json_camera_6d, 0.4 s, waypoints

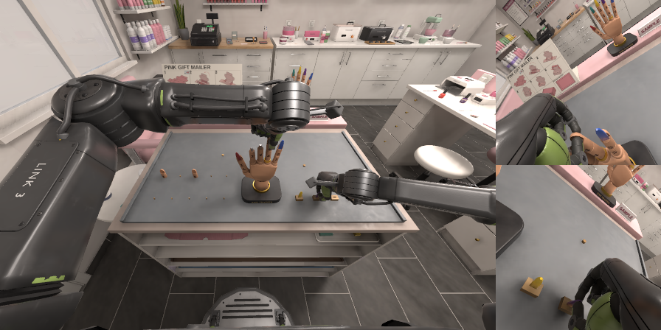R 259 108 601, 1 70 71, 9 -71 70, 0, tips 17 37 106, 19 52 108, 7 44 74, -10 41 66, -21 39 59. L 62 -65 490, -2 59 81, 15 80 -58, 0, tips 16 -37 103, 19 -56 108, 6 -45 63, -10 -42 56, -22 -42 51. Base. Head -1 46. Camera 543, 0 -70 -72
{"right": {"position": [0.259, 0.108, 0.601], "rotation": [-0.995, -0.064, 0.070, 0.095, -0.712, 0.696], "gripper": 0.000, "thumb": [0.017, 0.037, 0.106], "index": [0.019, 0.052, 0.108], "middle": [0.007, 0.044, 0.074], "ring": [-0.010, 0.041, 0.066], "little": [-0.021, 0.039, 0.059]}, "left": {"position": [0.062, -0.065, 0.490], "rotation": [0.989, -0.107, 0.104, 0.148, 0.801, -0.581], "gripper": 0.000, "thumb": [0.016, -0.037, 0.103], "index": [0.019, -0.056, 0.108], "middle": [0.006, -0.045, 0.063], "ring": [-0.010, -0.042, 0.056], "little": [-0.022, -0.042, 0.051]}, "base": [0.000, 0.000, 0.000], "head": [-0.016, 0.799]}

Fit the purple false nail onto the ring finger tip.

{"right": {"position": [0.259, 0.107, 0.603], "rotation": [-0.996, -0.064, 0.070, 0.094, -0.710, 0.698], "gripper": 0.000, "thumb": [0.020, 0.054, 0.095], "index": [0.024, 0.034, 0.095], "middle": [0.007, 0.044, 0.068], "ring": [-0.010, 0.041, 0.061], "little": [-0.020, 0.039, 0.055]}, "left": {"position": [0.061, -0.068, 0.490], "rotation": [0.989, -0.101, 0.109, 0.146, 0.797, -0.586], "gripper": 0.000, "thumb": [0.018, -0.042, 0.103], "index": [0.020, -0.048, 0.105], "middle": [0.006, -0.045, 0.063], "ring": [-0.011, -0.042, 0.056], "little": [-0.022, -0.042, 0.051]}, "base": [0.000, 0.000, 0.000], "head": [-0.019, 0.799]}
